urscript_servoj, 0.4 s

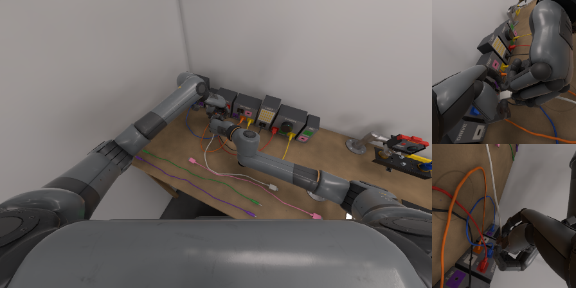R joints 21 43 -60 109 -29 -27 -3, 564 -14 922, 93 -4 -36, 4 100 -1, 0, tips 25 43 122, 25 60 121, 6 35 77, -12 33 68. L joints 43 25 -39 87 67 -69 -29, 596 -12 906, -1 -4 -100, -25 97 -4, 8, tips 16 -28 108, 25 -61 110, 6 -45 64, -14 -43 57. Torso joints 687. Base. Head 0 58. Camera 119 0 1427, 53 0 -85, 0 -100 0
servoj([0.3749, 0.7525, -1.0497, 1.9084, -0.5097, -0.4631, -0.0468]) # right
rq_move(255) # right
set_thumb([0.025, 0.043, 0.122]) # right
set_index([0.025, 0.060, 0.121]) # right
set_middle([0.006, 0.035, 0.077]) # right
set_ring([-0.012, 0.033, 0.068]) # right
servoj([0.7586, 0.4384, -0.6849, 1.5221, 1.1664, -1.2090, -0.5060]) # left
rq_move(233) # left
set_thumb([0.016, -0.028, 0.108]) # left
set_index([0.025, -0.061, 0.110]) # left
set_middle([0.006, -0.045, 0.064]) # left
set_ring([-0.014, -0.043, 0.057]) # left
set_torso([0.687])
set_base([0.000, 0.000, 0.0000])
set_head([-0.0014, 1.0136])

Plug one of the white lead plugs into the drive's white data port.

servoj([0.3782, 0.7530, -1.0517, 1.9104, -0.5062, -0.4668, -0.0481]) # right
set_thumb([0.027, 0.063, 0.112]) # right
set_index([0.024, 0.046, 0.115]) # right
set_ring([-0.013, 0.033, 0.068]) # right
servoj([0.7874, 0.4715, -0.6426, 1.5332, 1.2092, -1.2578, -0.5118]) # left
rq_move(187) # left
set_thumb([0.017, -0.016, 0.108]) # left
set_index([0.026, -0.075, 0.109]) # left
set_middle([0.006, -0.043, 0.071]) # left
set_ring([-0.014, -0.042, 0.062]) # left
set_base([0.000, 0.000, 0.0003])
